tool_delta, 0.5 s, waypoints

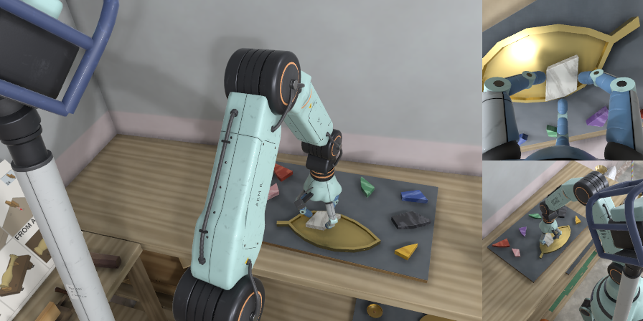R 107 861 813, 0 100 1, -26 -1 97, 56, tips 0 -37 141, 31 18 141, -31 18 141. Base. Camera 900, -8 62 78, 99 13 0

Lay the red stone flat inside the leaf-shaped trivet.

R506537468500500494495t500504493i498499492m501499492 B500500500
